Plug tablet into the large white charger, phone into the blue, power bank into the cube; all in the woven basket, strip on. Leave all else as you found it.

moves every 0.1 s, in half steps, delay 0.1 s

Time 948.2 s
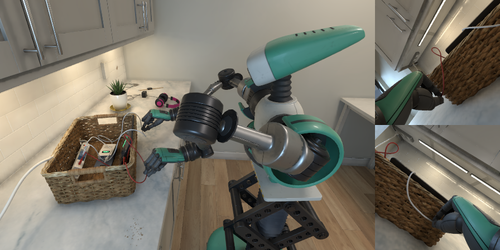C528 R448624470431571484431429484000t514542625i517553626m506543574r490540566l479539559e555580540 L463625396436571470570570515000t515460626i517448626m506456573r490460565l479461559e504551353

Rt501514495i502485495m500500497r500500497l500500497 Lm500500497r500500497
Rt502515495i503484494m500500497l501500497 Lm500500497r500500497l501500497
Rm500500497r500500497l501501497 Lm500500497
Rm500500497r500500497l501501498 Lm500500497r500500497
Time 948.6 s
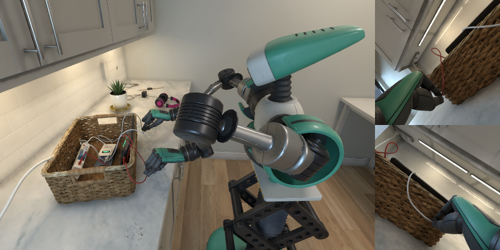C528 R448624470431571484431429484000t514542625i518551626m507544571r490540563l479540556e555580540 L463625396436571470570570515000t516460625i517449625m506456569r490460561l479461555e504551353

Rm500500497r500500497l500501498 Lm500500497r500500497l500500498
Rt502515495m500500497r500500497l500500498 Lm500500497l500500498
Rm500500497r500500497l500500498 Lm500500497r500499497
Rm500500497l500501498 Lm500500497l500499498
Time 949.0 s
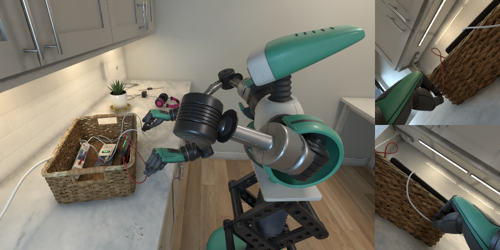C528 R448624470431571484431429484000t514543625i518552626m507544567r490540559l479540554e555580540 L463625396436571470570570515000t516460625i517449625m506456565r490460558l479461553e504551353

Rm500500497r500501498l500501498 Lm500499498
Rm500500497r500501498l500501498 Lr500499499
Rm500501498 Lm500499499l500499499
Rr499501499 Lr499499499
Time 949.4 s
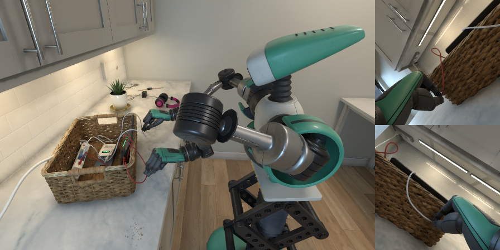C528 R448624470431571484431429484000t514543625i518552626m507544564r490541557l478541551e555580540 L463625396436571470570570515000t516460625i517449625m506455563r490459557l479460551e504551353

Rm500501499 Lr499499499l500499500
Rr500502499 Lr499499499l500499500
Lr500498499
Rr500501499
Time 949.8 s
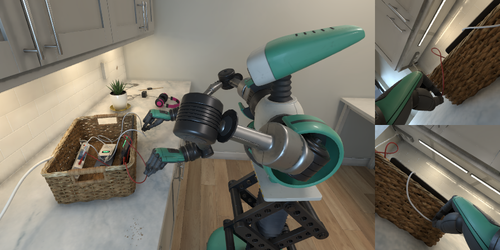C528 R448624470431571484431429484000t514543625i518552626m507545563r490543556l478542551e555580540 L463625396436571470570570515000t516460625i517449625m506455563r490458556l478458551e504551353

hold
hold
hold
hold
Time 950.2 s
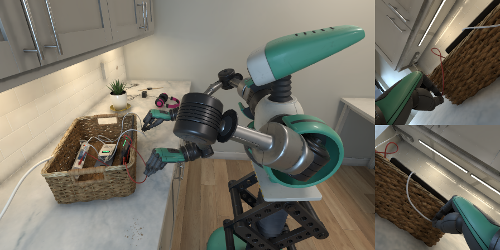C528 R448624470431571484431429484000t514543625i518552626m507545563r490543556l478542551e555580540 L463625396436571470570570515000t516460625i517449625m506455563r490457556l478458551e504551353

hold
hold
hold
hold
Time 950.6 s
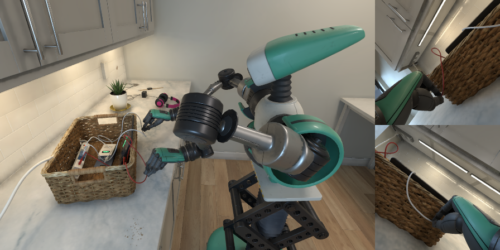C528 R448624470431571484431429484000t514543625i518552626m507545563r490543556l478542551e555580540 L463625396436571470570570515000t516460625i517449625m506455563r490457556l478458551e504551353

hold
hold
hold
hold
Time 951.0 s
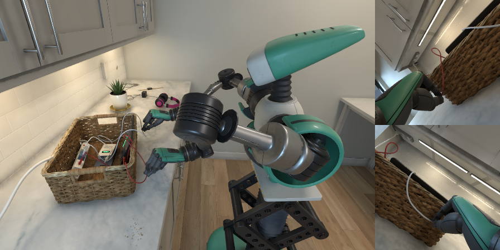C528 R448624470431571484431429484000t514543625i518552626m507545563r490543556l478542551e555580540 L463625396436571470570570515000t516460625i517449625m506455563r490457556l478458551e504551353

hold
hold
hold
hold
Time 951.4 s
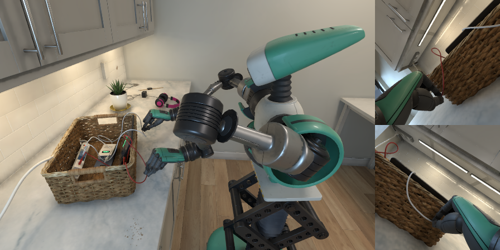C528 R448624470431571484431429484000t514543625i518552626m507545563r490543556l478542551e555580540 L463625396436571470570570515000t516460625i517449625m506455563r490457556l478458551e504551353

hold
hold
hold
hold
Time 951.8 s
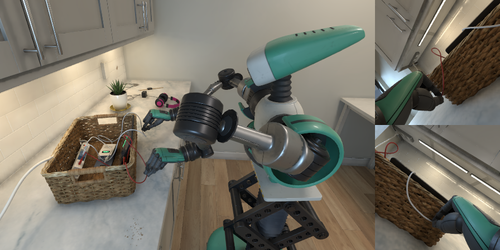C528 R448624470431571484431429484000t514543625i518552626m507545563r490543556l478542551e555580540 L463625396436571470570570515000t516460625i517449625m506455563r490457556l478458551e504551353

hold
hold
hold
hold
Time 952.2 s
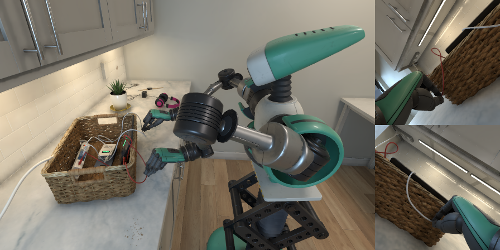C528 R448624470431571484431429484000t514543625i518552626m507545563r490543556l478542551e555580540 L463625396436571470570570515000t516460625i517449625m506455563r490457556l478458551e504551353

hold
hold
hold
hold
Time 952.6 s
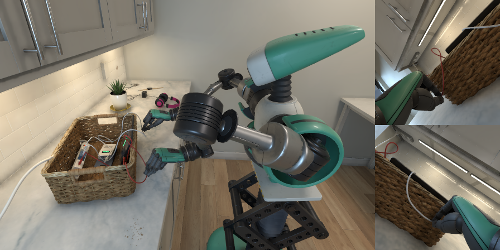C528 R448624470431571484431429484000t514543625i518552626m507545563r490543556l478542551e555580540 L463625396436571470570570515000t516460625i517449625m506455563r490457556l478458551e504551353

hold
hold
hold
hold
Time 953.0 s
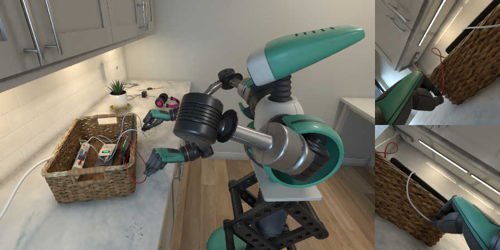C528 R448624470431571484431429484000t514543625i518552626m507545563r490543556l478542551e555580540 L463625396436571470570570515000t516460625i517449625m506455563r490457556l478458551e504551353

hold
hold
hold
hold
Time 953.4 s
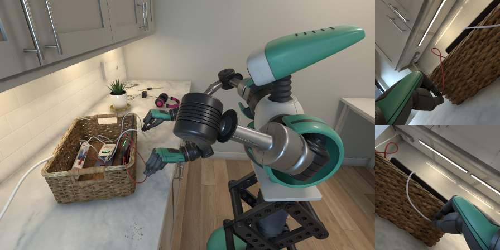C528 R448624470431571484431429484000t514543625i518552626m507545563r490543556l478542551e555580540 L463625396436571470570570515000t516460625i517449625m506455563r490457556l478458551e504551353

hold
hold
hold
hold
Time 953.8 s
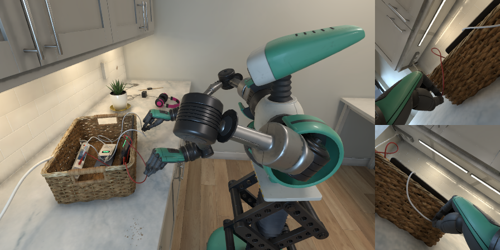C528 R448624470431571484431429484000t514543625i518552626m507545563r490543556l478542551e555580540 L463625396436571470570570515000t516460625i517449625m506455563r490457556l478458551e504551353

hold
hold
hold
hold
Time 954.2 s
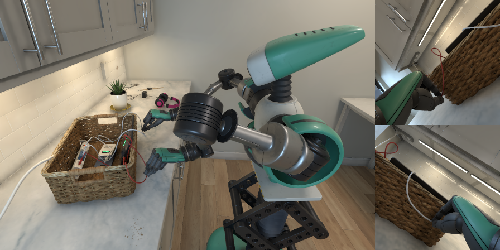C528 R448624470431571484431429484000t514543625i518552626m507545563r490543556l478542551e555580540 L463625396436571470570570515000t516460625i517449625m506455563r490457556l478458551e504551353

hold
hold
hold
hold
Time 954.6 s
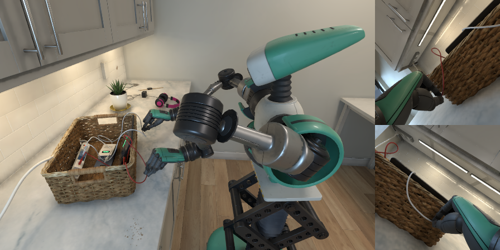C528 R448624470431571484431429484000t514543625i518552626m507545563r490543556l478542551e555580540 L463625396436571470570570515000t516460625i517449625m506455563r490457556l478458551e504551353

hold
hold
hold
hold
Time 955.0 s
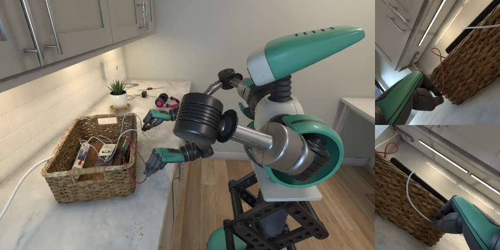C528 R448624470431571484431429484000t514543625i518552626m507545563r490543556l478542551e555580540 L463625396436571470570570515000t516460625i517449625m506455563r490457556l478458551e504551353

hold
hold
hold
hold
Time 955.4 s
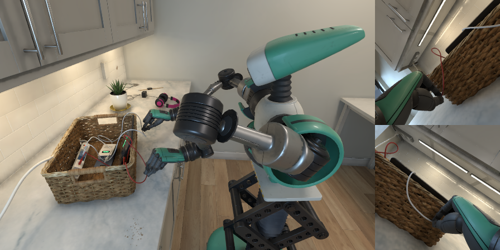C528 R448624470431571484431429484000t514543625i518552626m507545563r490543556l478542551e555580540 L463625396436571470570570515000t516460625i517449625m506455563r490457556l478458551e504551353

hold
hold
hold
hold
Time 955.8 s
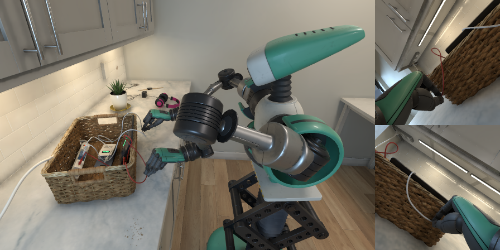C528 R448624470431571484431429484000t514543625i518552626m507545563r490543556l478542551e555580540 L463625396436571470570570515000t516460625i517449625m506455563r490457556l478458551e504551353

hold
hold
hold
hold
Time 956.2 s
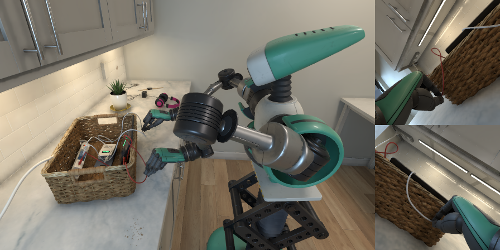C528 R448624470431571484431429484000t514543625i518552626m507545563r490543556l478542551e555580540 L463625396436571470570570515000t516460625i517449625m506455563r490457556l478458551e504551353

hold
hold
hold
hold
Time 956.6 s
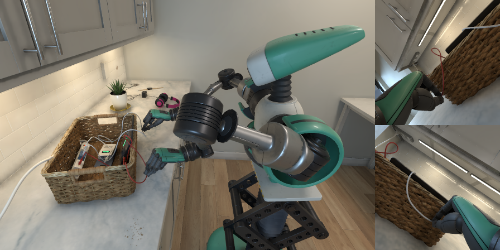C528 R448624470431571484431429484000t514543625i518552626m507545563r490543556l478542551e555580540 L463625396436571470570570515000t516460625i517449625m506455563r490457556l478458551e504551353

hold
hold
hold
hold
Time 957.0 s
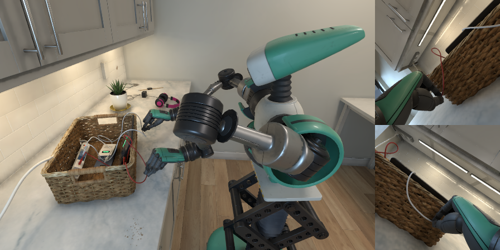C528 R448624470431571484431429484000t514543625i518552626m507545563r490543556l478542551e555580540 L463625396436571470570570515000t516460625i517449625m506455563r490457556l478458551e504551353

hold
hold
hold
hold
